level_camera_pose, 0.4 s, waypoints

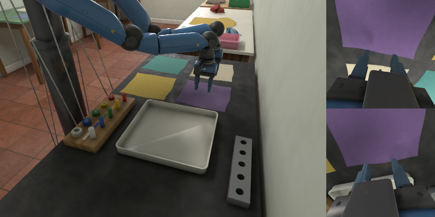R 190 504 885, 0 100 0, 93 0 -36, 50. L 256 504 1057, 0 100 0, -93 0 36, 50. Base. Camera 594, 0 58 82, 100 0 0
R547626471500600500593500464050 L564626514500600500407500536050 B500500500

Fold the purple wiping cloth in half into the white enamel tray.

R547638471500600500593500464050 L564638514
